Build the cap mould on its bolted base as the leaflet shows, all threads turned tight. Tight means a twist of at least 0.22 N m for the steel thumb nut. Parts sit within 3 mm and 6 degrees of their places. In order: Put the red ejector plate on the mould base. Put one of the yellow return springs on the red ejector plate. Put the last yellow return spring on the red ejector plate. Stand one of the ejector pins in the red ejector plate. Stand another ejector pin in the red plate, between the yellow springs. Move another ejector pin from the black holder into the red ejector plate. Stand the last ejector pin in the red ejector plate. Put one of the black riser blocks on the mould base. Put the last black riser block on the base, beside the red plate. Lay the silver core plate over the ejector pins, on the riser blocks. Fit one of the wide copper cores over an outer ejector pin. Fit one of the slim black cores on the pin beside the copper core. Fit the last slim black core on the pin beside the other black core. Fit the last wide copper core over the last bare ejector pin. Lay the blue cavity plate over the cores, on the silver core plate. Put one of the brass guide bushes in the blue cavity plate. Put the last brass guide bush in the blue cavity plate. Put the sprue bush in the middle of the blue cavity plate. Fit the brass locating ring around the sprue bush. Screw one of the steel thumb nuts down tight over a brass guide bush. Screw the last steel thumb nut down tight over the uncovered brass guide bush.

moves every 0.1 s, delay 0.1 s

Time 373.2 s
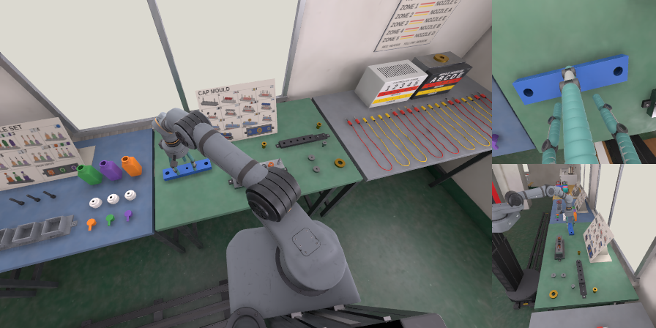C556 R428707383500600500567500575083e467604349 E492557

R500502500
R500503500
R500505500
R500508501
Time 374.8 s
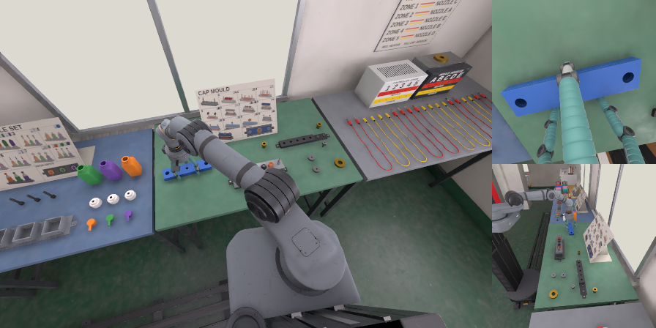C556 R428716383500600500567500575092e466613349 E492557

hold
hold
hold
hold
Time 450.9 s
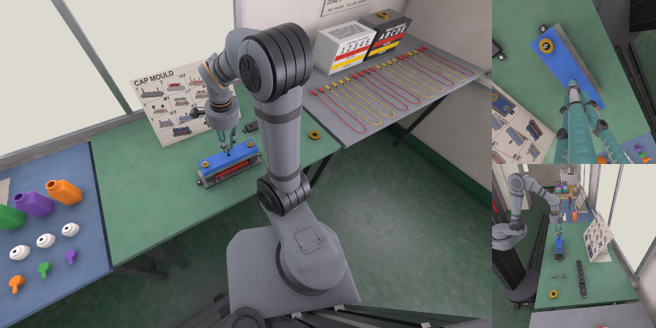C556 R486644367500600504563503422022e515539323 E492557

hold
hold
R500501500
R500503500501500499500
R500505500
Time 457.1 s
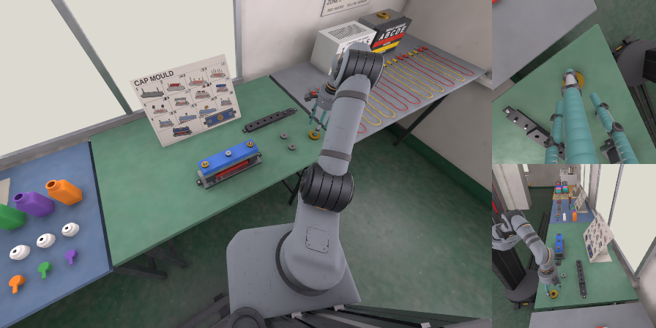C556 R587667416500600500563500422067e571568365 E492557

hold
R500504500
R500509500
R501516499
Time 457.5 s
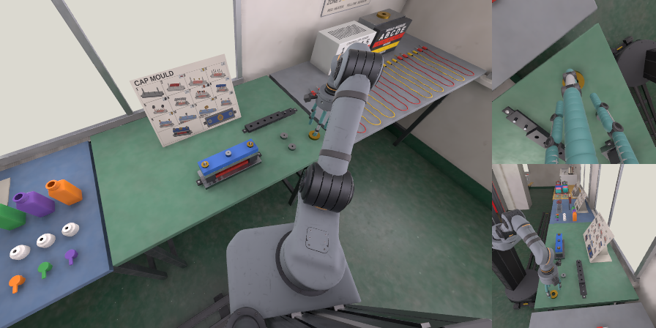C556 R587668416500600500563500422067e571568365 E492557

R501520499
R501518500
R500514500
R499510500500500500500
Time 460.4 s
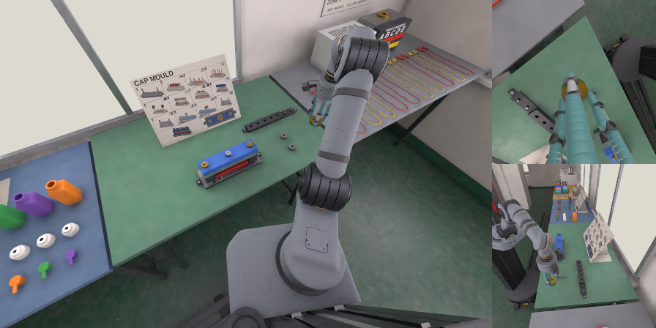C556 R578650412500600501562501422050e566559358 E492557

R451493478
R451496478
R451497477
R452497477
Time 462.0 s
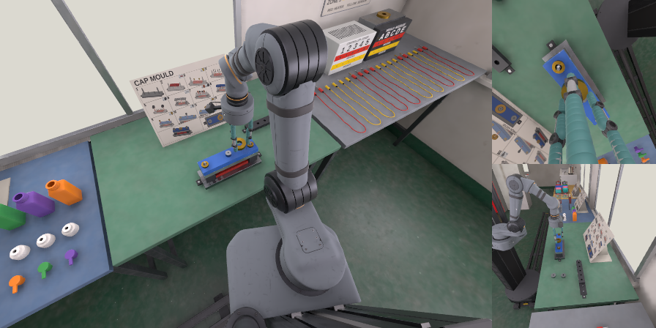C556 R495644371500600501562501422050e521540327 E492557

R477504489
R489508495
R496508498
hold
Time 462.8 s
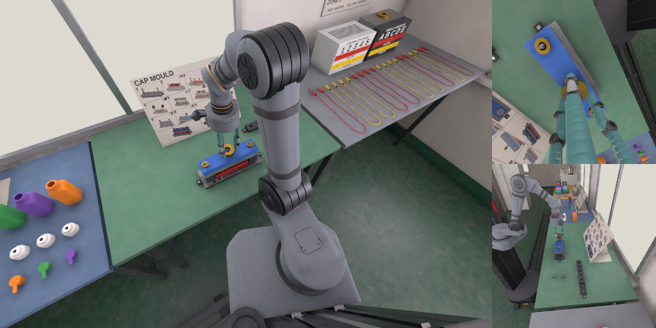C556 R486647367499600501563501422050e514541326 E492557

R501504501
R500504500
R500504499
R500504500
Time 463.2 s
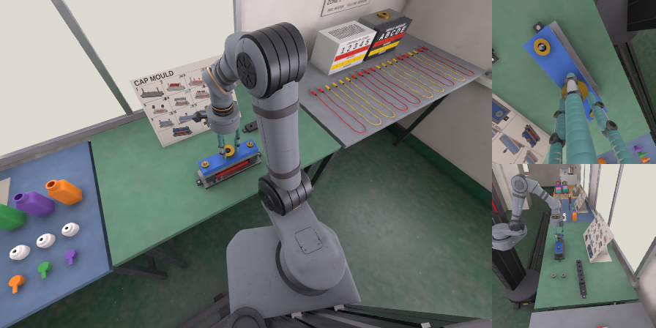C556 R486649367499600500562501422050e514541327 E492557

R500505500
R500505500
R500505500
R500505500
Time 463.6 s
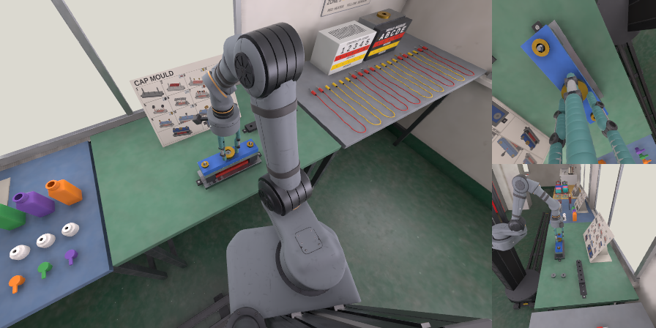C556 R486652367499600501563501422050e513541328 E492557

R500504500
R500503500
hold
hold
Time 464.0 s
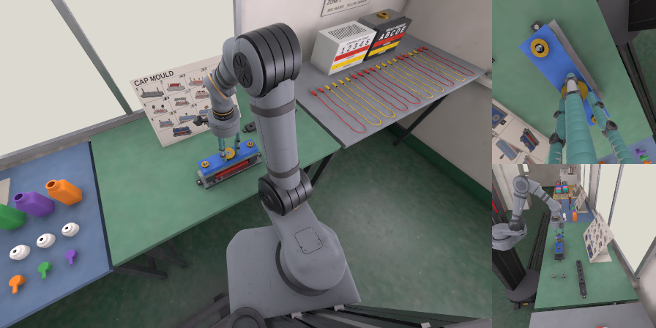C556 R486653367499600501563501422050e512542329 E492557

R500500500
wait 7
R500500500500500500510
R500501500
hold
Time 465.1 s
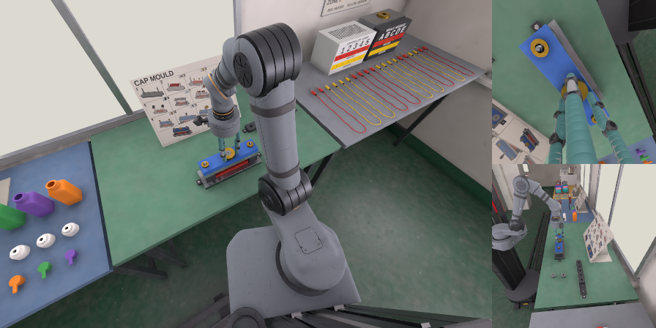C556 R486653367499600500562501422050e512542329 E492557

R500501500
hold
R500498500
R500493500
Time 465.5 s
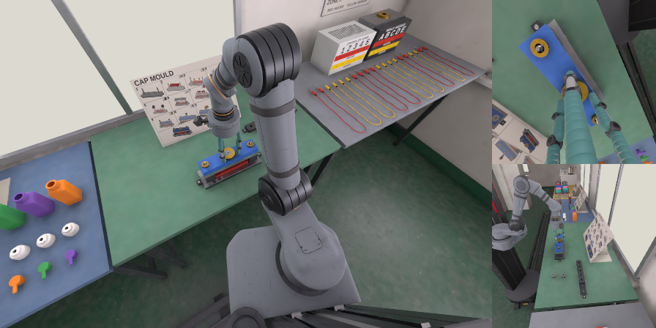C556 R486653367499600501563501422060e512542329 E492557

R502486500
R506480502
R517482507500496500500
R531489512499491500500
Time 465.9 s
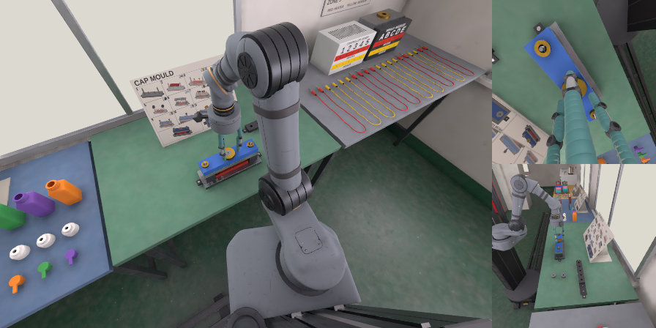C556 R487648367499600501563501422060e515541327 E492557

R539495515499486500500
R540499516500483499500
R538501515500482499500
R537501515500482500500
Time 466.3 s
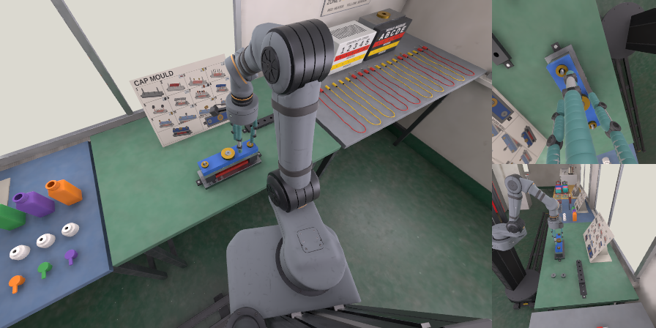C556 R502645374499600500576501436060e524540328 E492557

R538500515500482500500
R538500515500482500500
R538500515500482499500
R538500514500482499500
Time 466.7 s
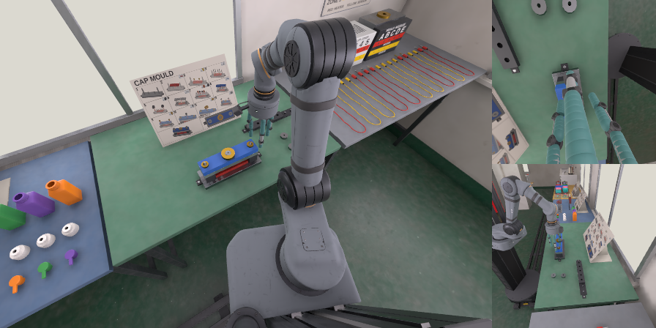C556 R519645381499600500591501459060e534541332 E492557

R537500515500481500500
R537500515500481500500
R538501514500482500500
R538502515501482500500
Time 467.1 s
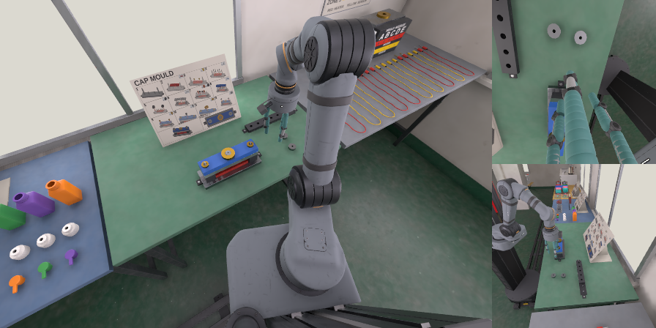C556 R535645387500600499599500487060e543542337 E492557

R536508514501482500500
R534515513501482499500
R527525512501485499500
R520535509500489500500
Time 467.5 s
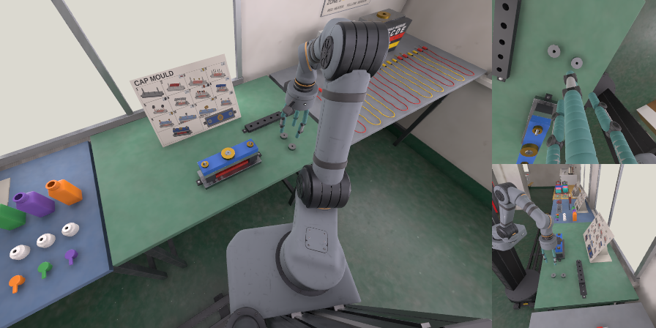C556 R551648394500600500599500514060e552545343 E492557

R512536505500494500500
R505530502501498499500
R501522499
R499515499501500500500
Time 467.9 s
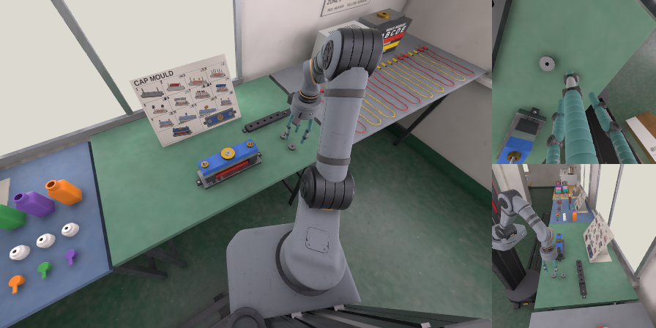C556 R557663396500600499597500525060e556551351 E492557

R499509500
hold
hold
hold
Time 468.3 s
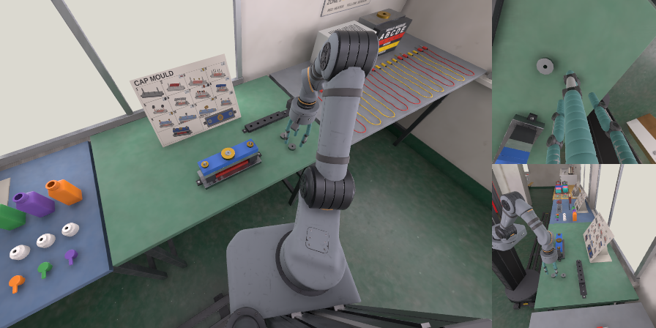C556 R557667396500600500597500525060e556553353 E492557

hold
R500504500500500500488
R500509499
R499515499
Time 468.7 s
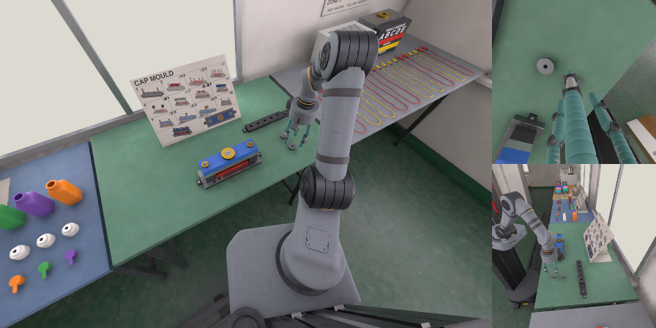C556 R557668396500600500597500525060e556553354 E492557

R499519499
R500517500
R500513500
R500509500
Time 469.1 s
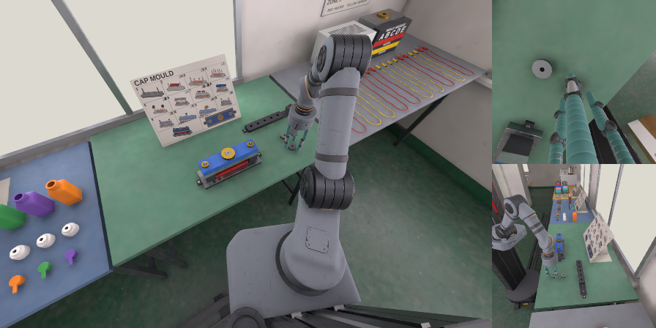C556 R557675396500600500597500525048e556557358 E492557

R500507500
hold
hold
hold
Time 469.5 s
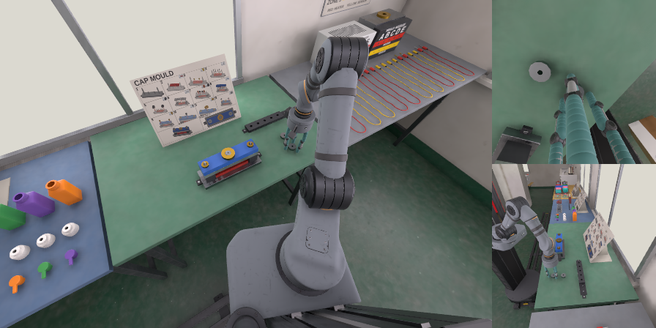C556 R557678396500600500597500525048e556558359 E492557

hold
R500500500500500500480
hold
hold
hold
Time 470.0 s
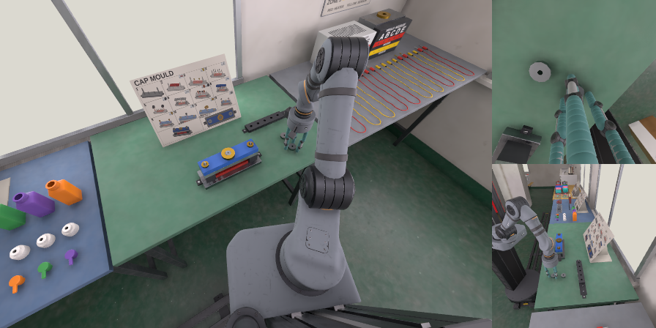C556 R557678396500600500597500525042e556558359 E492557

hold
hold
R500500500500500500493
R500500500500500500504
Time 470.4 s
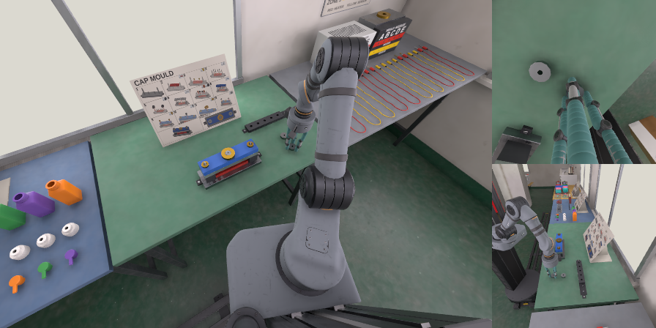C556 R557678396500600500597500525033e556558359 E492557

hold
hold
R500499500
R500495500
R500489500
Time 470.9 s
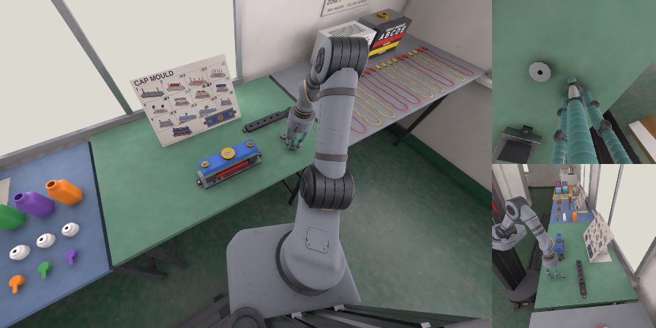C556 R557678396500600500597500525033e556558359 E492557

R500479500
R500469500
R499459500
R496453499500499500500
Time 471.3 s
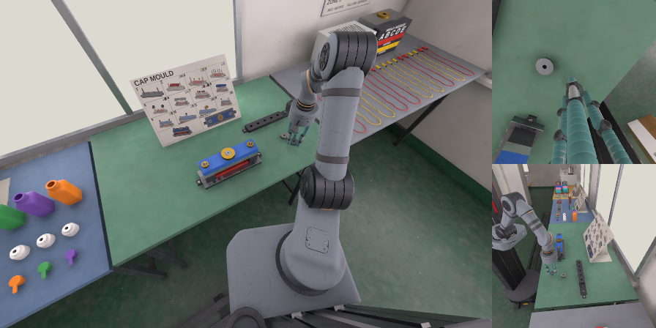C556 R557667396500600500597500525033e556553354 E492557

R489453495499495500500
R480458491499491500500
R472471488499486500500
R466482486499483499500
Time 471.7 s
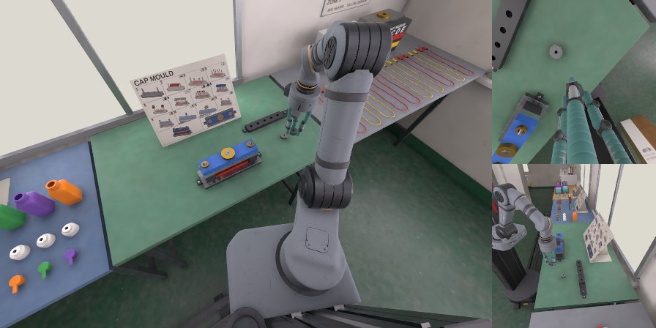C556 R551648393500600501594500535033e553545343 E492557

R464491485499482500500
R463496484500482500500
R464499484500483500500
R463499484500483500500
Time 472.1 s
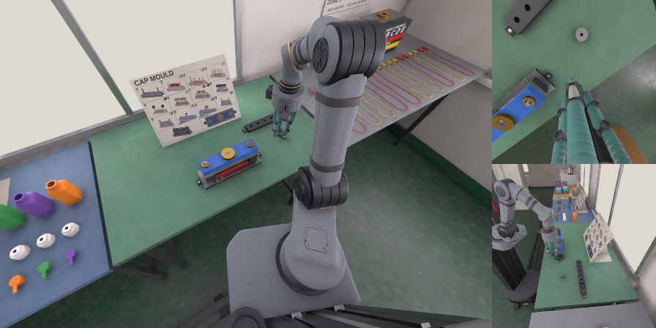C556 R535644386501600501581499559033e546542336 E492557

R463498484499482501500
R463498485499482501500
R464499484499483501500
R464499484500483500500
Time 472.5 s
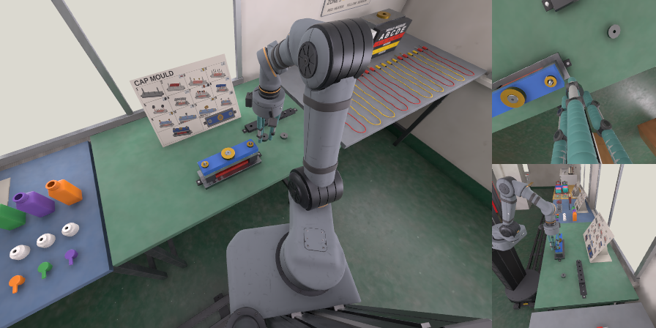C556 R519644379500600500562499578033e539541332 E492557

R463498485500482500500
R463498484500482501500
R463498484500483501500
R464498484500483500500
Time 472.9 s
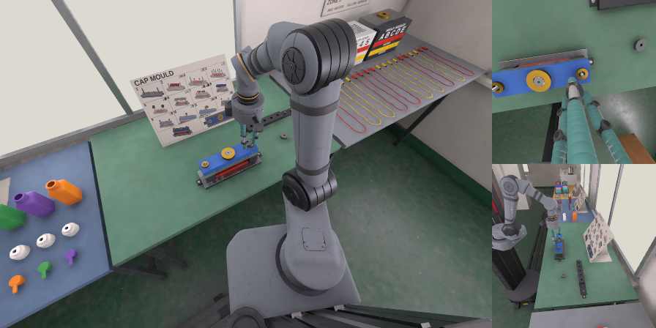C556 R503643372500600501539499592033e532540328 E492557

R463499485499482500500
R463499485499482501500
R464498484500483501500
R463498484500483501500
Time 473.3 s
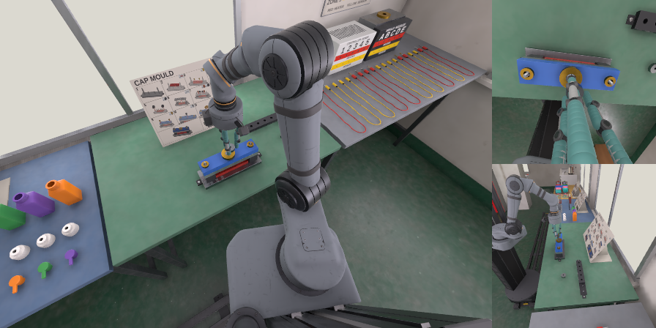C556 R487642364500600500513500599033e523540327 E492557

R462498484500483500500
R462499484500484500500
R466501486500489501500
R473504488500494501500
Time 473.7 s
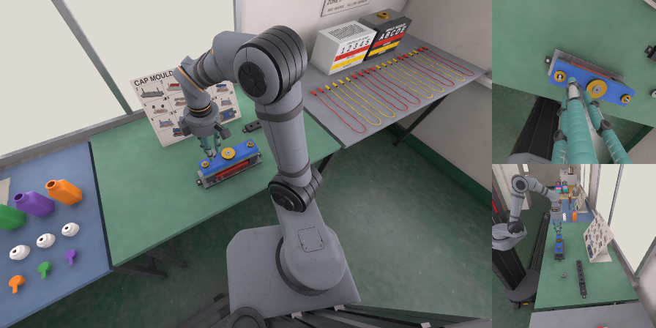C556 R470642357500600500489500599033e514542325 E492557

R484507493
R494509497
R499506499
hold
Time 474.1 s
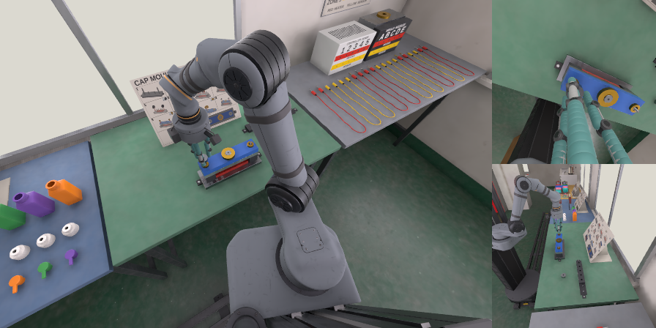C556 R464645354500600500485500599033e508543325 E492557

hold
hold
R500501500
R500503500
R500505500
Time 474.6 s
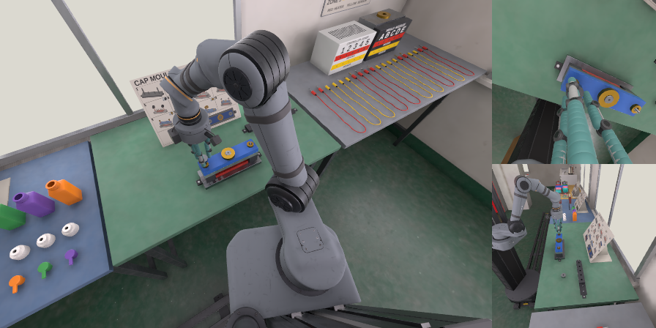C556 R464646354499600500485499599033e508543325 E492557

R500505500
R501505500500500499500
R501505500
R500505500
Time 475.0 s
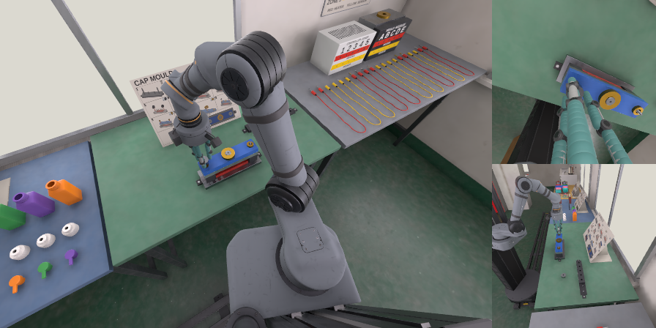C556 R464648354500600500485500599033e506544326 E492557

R500505500
R499504500
R500500500
hold
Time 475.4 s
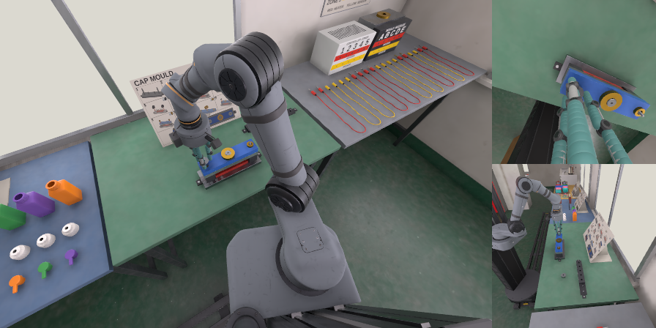C556 R464650354500600500485500599033e505544326 E492557

hold
hold
hold
hold
R499500500500505500500
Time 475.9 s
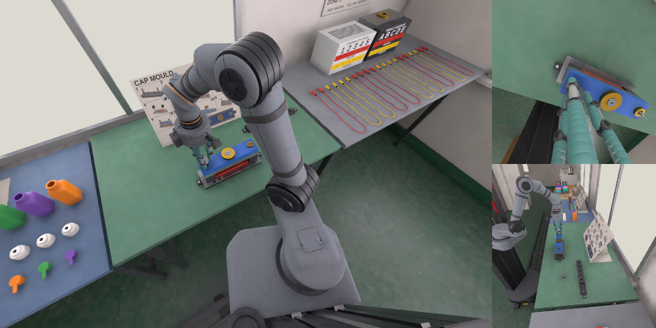C556 R465649354500600500485500599033e506544326 E492557

R499500500500513500500
R499500500501529501500
R499500500501543500500
R499500500500549500500
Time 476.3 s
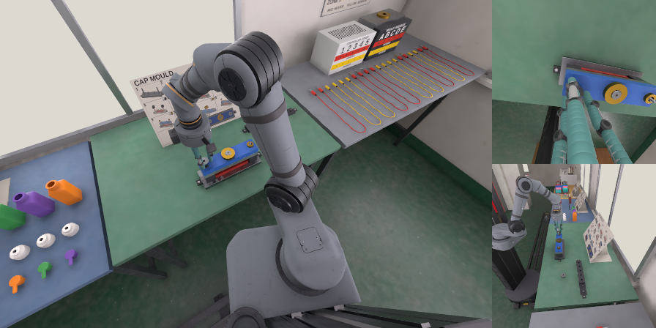C556 R464650354500600500518500598033e505544326 E492557

R499500500500550500500
R499500500501550500500
R500500500501551500500
R500500500500551500500
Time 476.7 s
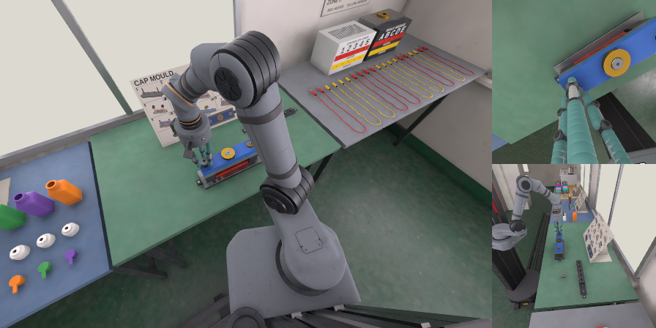C556 R464650354500600500581500559033e504543325 E492557

R500500500501550500500
R500500500501550500500
R500500500500551500500
R500500500500551500500
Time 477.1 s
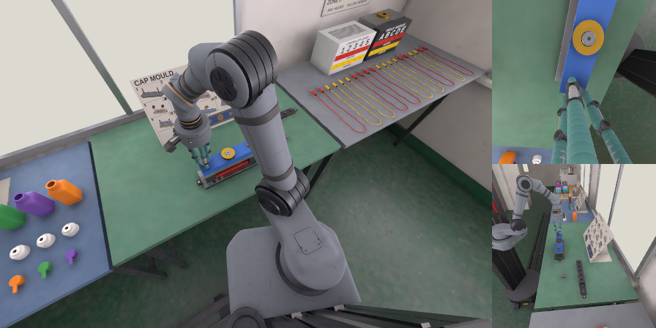C556 R464650354500600500599500486033e503543324 E492557

R500500500501550500500
R500500500500550500500
R500500500500550500500
R500500500501550499500
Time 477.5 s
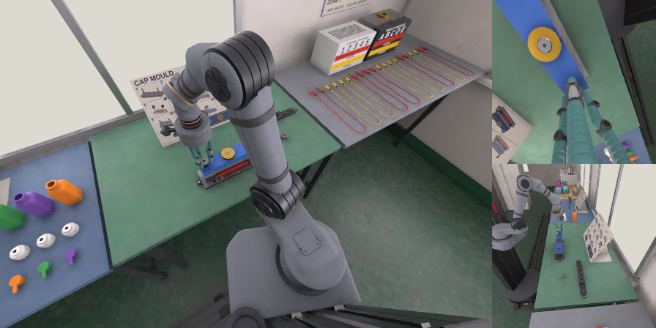C556 R464650354500600500561500421033e502542323 E492557

R500500500500551499500
R500500500500551500500
R500500499500550499500
R500500499500550499500
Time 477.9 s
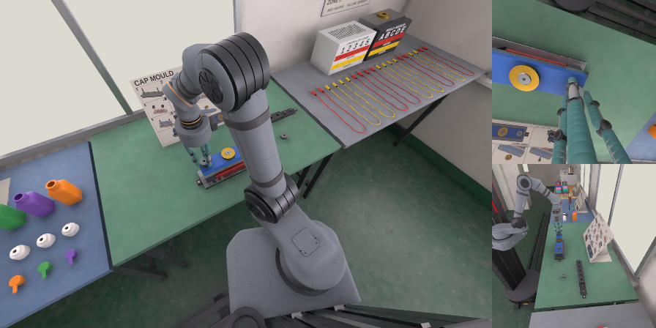C556 R464650354500600500489500401033e500542321 E492557

R500500499500547499500
R500500499500529499500
R500499499500510500500
hold
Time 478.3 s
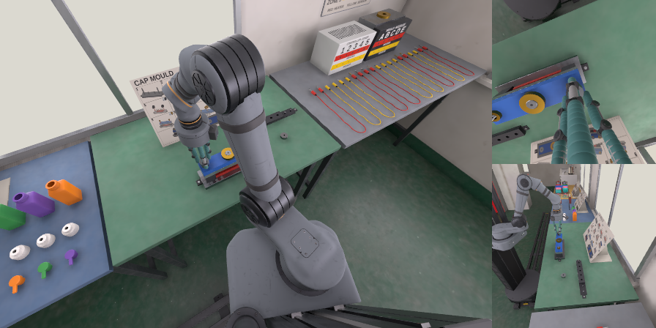C556 R464650354500600500439500421033e498542319 E492557

hold
R500500499500494500510
R500500499500486500509
R500500499500470500500
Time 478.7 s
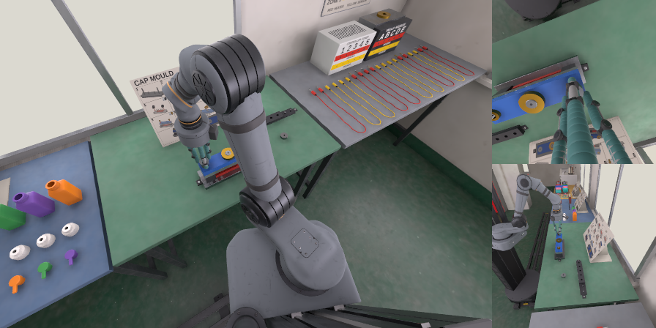C556 R464650354500600500444500417036e498542319 E492557

R500500501500455500500
R500500501500449500500
R500500500499448500500
R500500500499448500500
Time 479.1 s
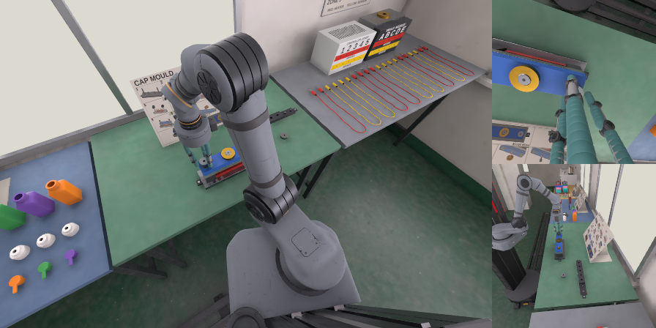C556 R464650354500600501507501400042e499542320 E492557

R500500500500448500500
R500500500500448500500
R500500500499448500500
R501500501499447501500
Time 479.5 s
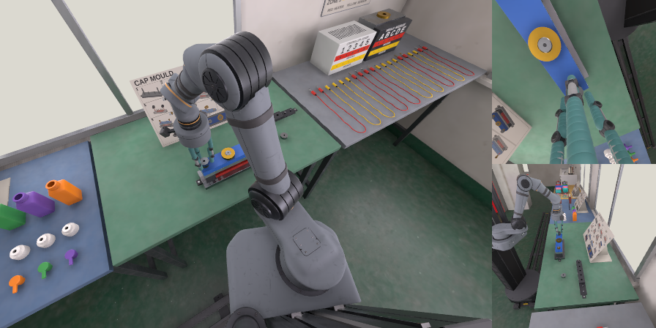C556 R464650354501600501576500435042e501542322 E492557

R501500501499447501500
R500500500499448500500
R499500500500448500500
R500500500500448500500
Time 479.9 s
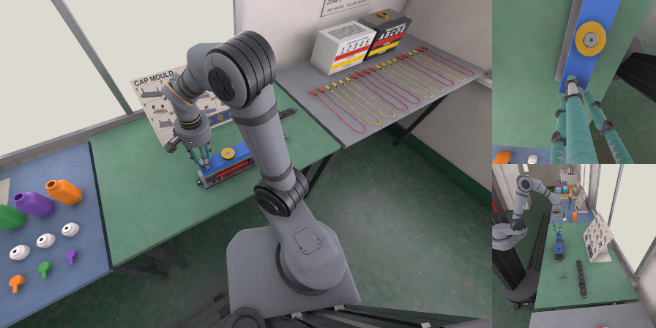C556 R464650354501600500600499510042e502543324 E492557

R501500500499448500500
R500500500499448500500
R500500500499448500500
R500500500499448500500
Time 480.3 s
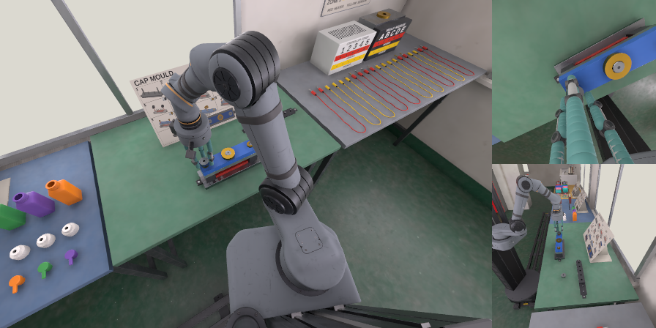C556 R464650354500600501562499578042e504543325 E492557

R500500500499448500500
R500500500500448500500
R500500500500448500500
R500500500499448500500
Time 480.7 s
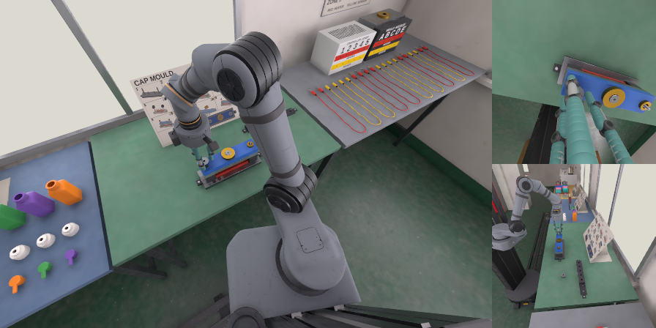C556 R464650354500600501488499599042e505544326 E492557

R500500500499448500500
R500500500499447500500
R500500500499447500500
R500500500500448500500
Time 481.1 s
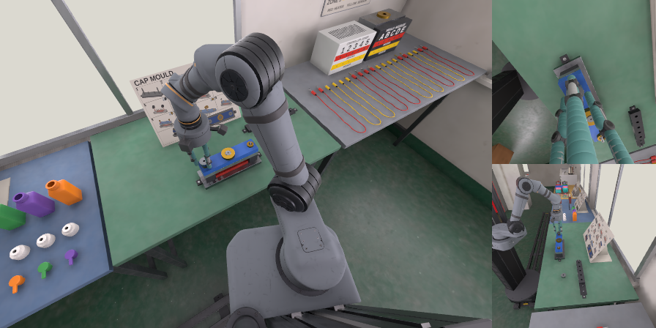C556 R464650354501600500420500560042e506545327 E492557

R500500500500448501500
R500500500499448500500
R500500500499451500500
R500500500500470500500
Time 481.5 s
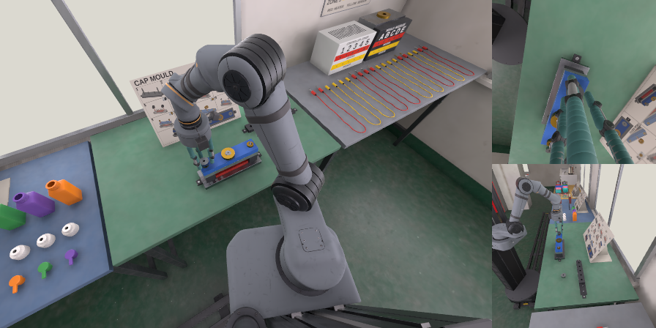C556 R464650354500600500401500485042e507545327 E492557

R500500500500490500500
hold
hold
R500500500500506500487
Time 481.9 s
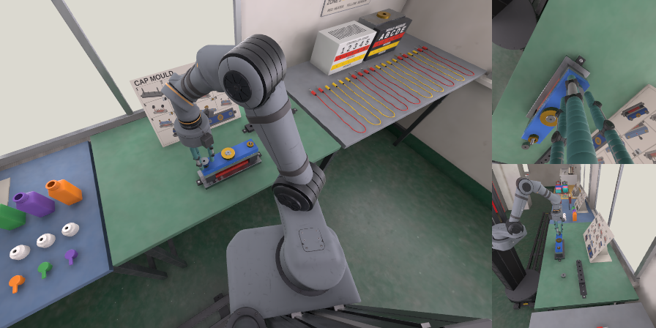C556 R464650354500600500405500468042e507546327 E492557

R500500500500514500500
R500500500501530500500
R500500500501545500500
R500500499500551500500
